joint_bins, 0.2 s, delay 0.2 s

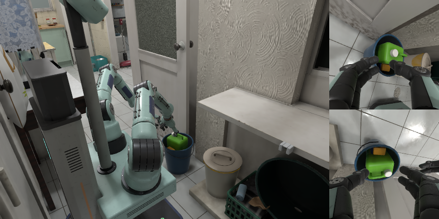R joints -62 89 -34 71 47 25 -96, 583 328 437, 30 29 -91, -21 95 23, 79, tips 0 -51 176, 15 50 178, -15 50 178. L joints 56 55 11 90 32 34 22, 589 502 414, 49 -42 -76, 34 -71 61, 26, tips 0 25 177, 15 -23 178, -15 -24 178. Torso joints 222. Camera -247 -807 1354, 51 73 -46, 81 -59 -4

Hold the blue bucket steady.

done
